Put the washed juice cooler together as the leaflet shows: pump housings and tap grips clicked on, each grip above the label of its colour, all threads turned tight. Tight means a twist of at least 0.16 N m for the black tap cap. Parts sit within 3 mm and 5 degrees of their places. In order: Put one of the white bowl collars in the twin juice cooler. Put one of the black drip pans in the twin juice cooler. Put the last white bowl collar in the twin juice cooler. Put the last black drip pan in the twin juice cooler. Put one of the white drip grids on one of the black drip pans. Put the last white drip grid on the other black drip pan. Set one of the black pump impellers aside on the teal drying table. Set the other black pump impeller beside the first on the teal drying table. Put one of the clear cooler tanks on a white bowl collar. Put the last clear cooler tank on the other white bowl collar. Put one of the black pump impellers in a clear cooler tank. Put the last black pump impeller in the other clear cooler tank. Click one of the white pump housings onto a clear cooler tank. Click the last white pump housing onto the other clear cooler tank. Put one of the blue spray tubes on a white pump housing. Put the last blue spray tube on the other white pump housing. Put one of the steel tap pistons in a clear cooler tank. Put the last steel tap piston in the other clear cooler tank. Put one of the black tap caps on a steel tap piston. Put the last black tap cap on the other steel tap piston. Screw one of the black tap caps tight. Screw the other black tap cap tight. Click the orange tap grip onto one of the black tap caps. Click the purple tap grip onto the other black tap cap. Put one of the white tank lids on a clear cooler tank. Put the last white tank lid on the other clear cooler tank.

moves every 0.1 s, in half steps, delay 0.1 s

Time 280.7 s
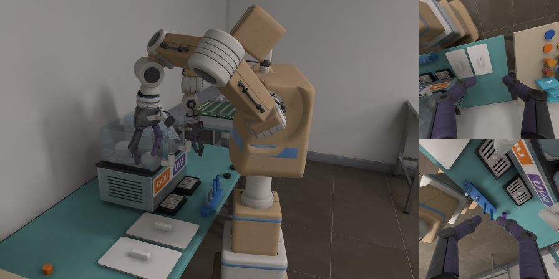C521 R496650595515599508454500589026t500479646i500521646e490545631 L462595465492600504450500413048t500533646i500468646e508522427

R566586516500478497500
R561586515500480497500e487594487
R554592513502482499500e495616497
R539590510502486499500e507620509
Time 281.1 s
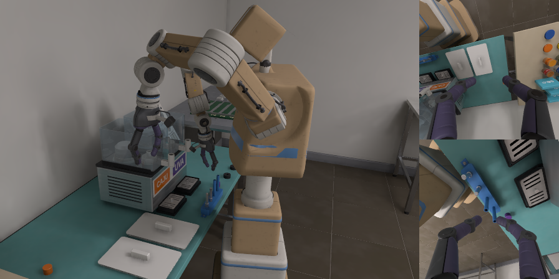C521 R509669598516598512441500580026t500479646i500521646e485563628 L462595465492600504450500413048t500533646i500468646e508522427

R525580509502490499500e515600509
R513564507500494500500
R507534502
hold
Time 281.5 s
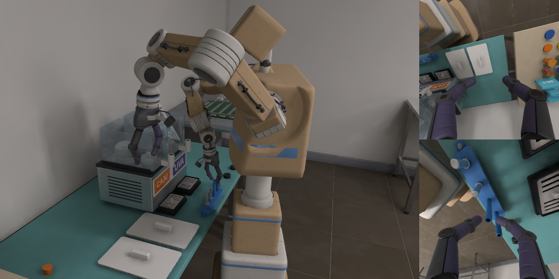C521 R514685599517598514435500576026t500479646i500521646e487584629 L462595465492600504450500413048t500533646i500468646e508521427

hold
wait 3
R501498502
R500498500
hold
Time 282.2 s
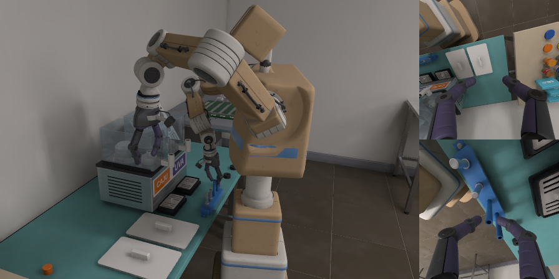C521 R514686599516598513436500576026t500479646i500521646e488585629 L462595465492600504450500413048t500533646i500468646e508522427

hold
hold
R502520503501498502500
R504540502e510538500
R503544500e518548506
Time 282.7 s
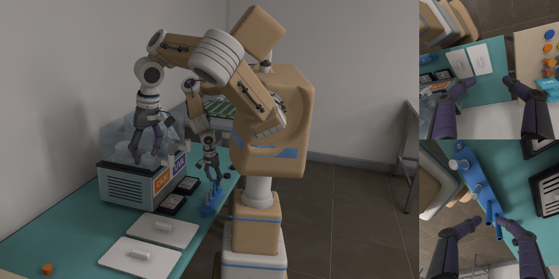C521 R513687599516598514435500576026t500479646i500521646e488587629 L462595465492600504450500413048t500533646i500468646e508521427

R501538502
R501522502
hold
hold
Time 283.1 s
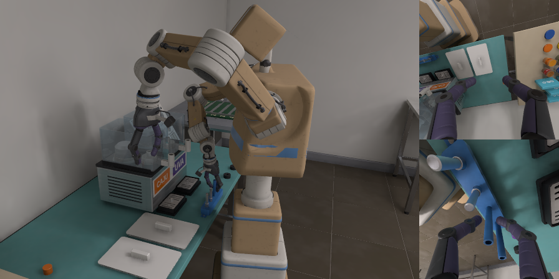C521 R514696599516598514435500576026t500479646i500521646e491594629 L462595465492600504450500413048t500533646i500468646e508521427

hold
Rt500504500i500495500
hold
Rt500504500
Rt500504500i500495500
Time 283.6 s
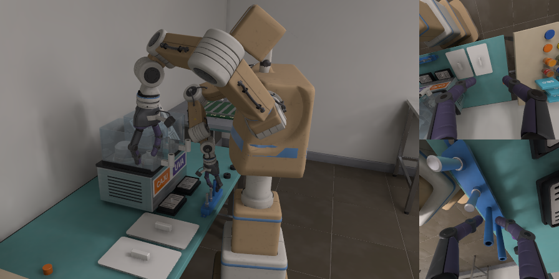C521 R513696599515598514435500576020t500481646i500518646e491594629 L462595465492600504450500413048t500533646i500468646e508521427

Rt500504500i500495500
Rt500504500
Rt500504500i500495500
Rt500501500i500498499
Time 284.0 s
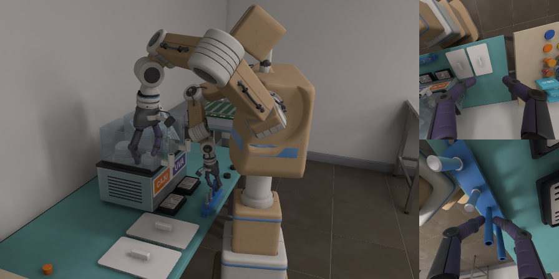C521 R513696599515598514435500576012t500486646i500513647e491594629 L462595465492600504450500413048t500533646i500468646e508521427

Rt500503498i500493497
Rt500506497i500489495
Ri500490496
Rt500507498
